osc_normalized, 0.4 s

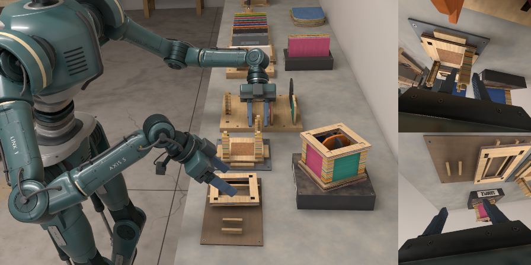R 553 -197 130, 63 28 -73, -40 92 0, 82. L 563 183 69, 12 -68 -73, 98 17 1, 36. Base. Camera 759 -1009 758, -27 82 -51, 96 27 -6

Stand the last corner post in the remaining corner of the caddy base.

[0.000, 0.000, 0.000, 0.000, 0.000, 0.000, -0.49, -0.097, 0.239, 0.221, -0.009, 0.003, 0.187, 0.34, 0.000, 0.000, 0.000]
